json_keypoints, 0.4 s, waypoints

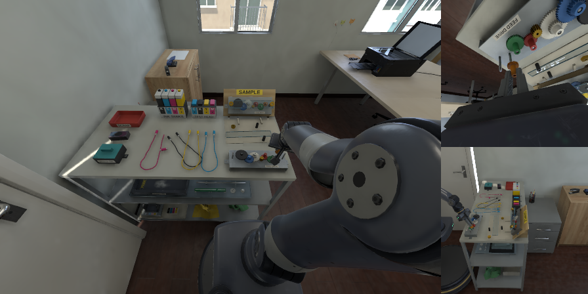R 425 -107 99, 47 -18 -87, 36 93 0, 11. Base. Head 0 50. Camera 17 153 594, 64 0 -77, 0 -100 0
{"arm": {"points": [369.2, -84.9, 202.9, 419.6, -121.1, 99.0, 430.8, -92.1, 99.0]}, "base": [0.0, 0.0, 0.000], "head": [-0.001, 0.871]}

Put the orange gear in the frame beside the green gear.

{"arm": {"points": [367.7, -87.3, 201.4, 419.8, -118.9, 97.5, 427.1, -100.3, 97.5]}, "base": [-0.1, 0.0, 0.000]}
